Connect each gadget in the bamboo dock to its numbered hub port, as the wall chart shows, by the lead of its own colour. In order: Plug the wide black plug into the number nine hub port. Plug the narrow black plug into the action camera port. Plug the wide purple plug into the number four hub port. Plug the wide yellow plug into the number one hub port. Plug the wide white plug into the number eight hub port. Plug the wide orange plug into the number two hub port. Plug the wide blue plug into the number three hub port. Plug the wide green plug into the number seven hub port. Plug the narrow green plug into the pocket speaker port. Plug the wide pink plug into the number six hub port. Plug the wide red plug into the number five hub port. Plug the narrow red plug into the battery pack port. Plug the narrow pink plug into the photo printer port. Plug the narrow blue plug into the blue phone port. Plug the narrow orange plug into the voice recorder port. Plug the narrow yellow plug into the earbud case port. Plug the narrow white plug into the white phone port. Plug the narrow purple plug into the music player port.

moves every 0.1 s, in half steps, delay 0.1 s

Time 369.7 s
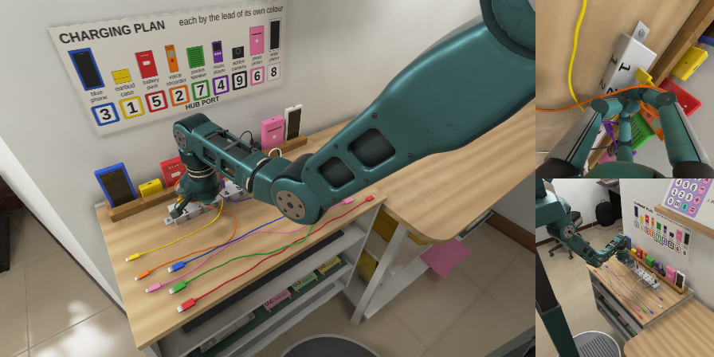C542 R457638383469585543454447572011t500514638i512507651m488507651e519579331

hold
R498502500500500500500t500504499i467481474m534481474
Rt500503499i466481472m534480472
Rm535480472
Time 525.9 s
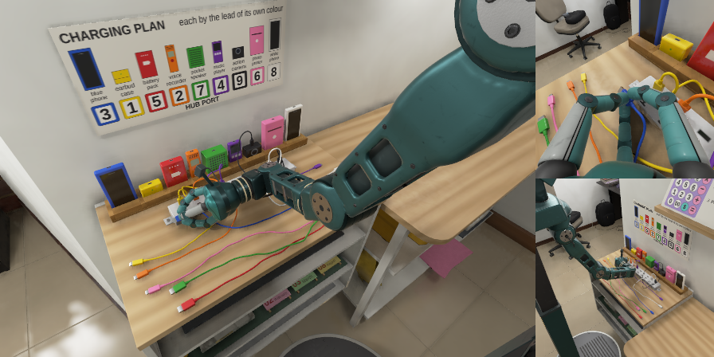C542 R452638367413549496526554580004t500498646i512507651m486508651e536587334

Ri467485474m534484473
R500498500i467485473m534484473
R501484498506496499500i467486473m534485473
R505468497511490495500t500508495i467486473m534485472
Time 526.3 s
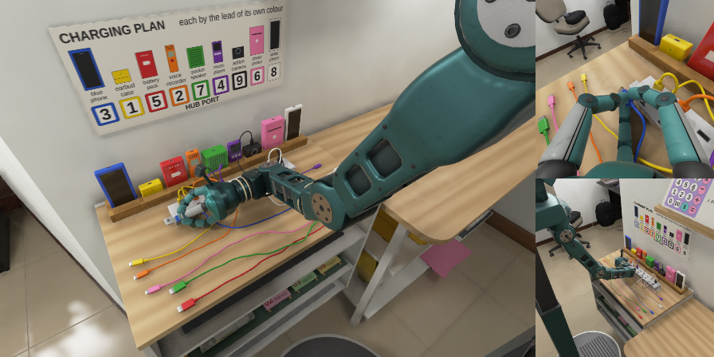C542 R452637367413549496526554580004t500498646i512507651m486508651e536587334

R511454495518486491500i466486473m535485473
R517444494526482489500t500507496i466486473m535485473
R524440496537480484500i466486472m535485472
R527444501546482478500i466486472m535485472
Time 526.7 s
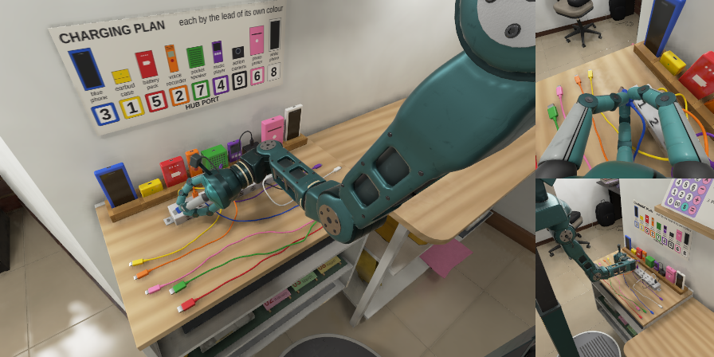C542 R455627366417556495520538591004t500498647i512507651m486508651e539589329

R528458505548484477500i466486472m535485472
R529470507550484477500t500506496i466486472m535485472
R527484508549484475500t500506497i466486472m535485472
R523496511549486475500i466486472m535485472
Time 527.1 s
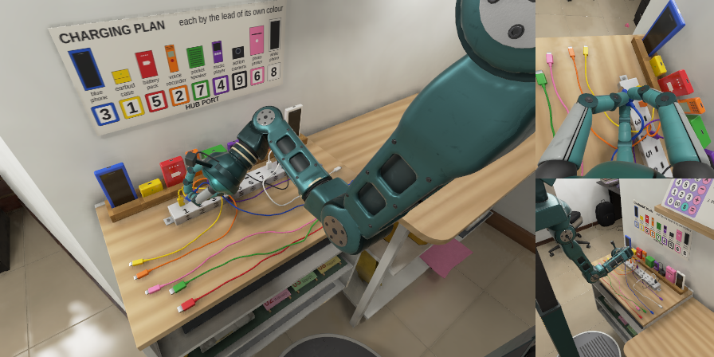C542 R462619367429570509511498599004t500498647i512507651m486508651e540590325

R522506513549486473500i466486472m535486472
R519512512548484471500t500506497i466487472m535486472
R514520513546482470500t500505497i466487472m535486472
R510528516543480468500i466487472m535486472
